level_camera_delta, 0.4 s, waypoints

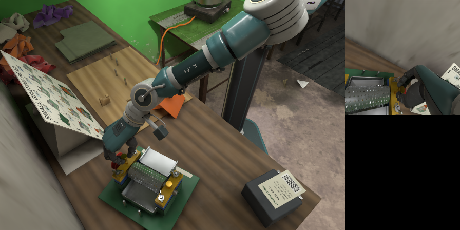R -151 610 352, -1 100 0, -88 -1 -48, 12, tips 15 31 124, 24 56 125, 6 60 125, -11 43 56, -22 41 51. Base. Camera 1556, -1 77 64, 100 2 0

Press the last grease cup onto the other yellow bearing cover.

R502509501499500500488t500508498i500498499m500495498r500500500l501500501 B500500500
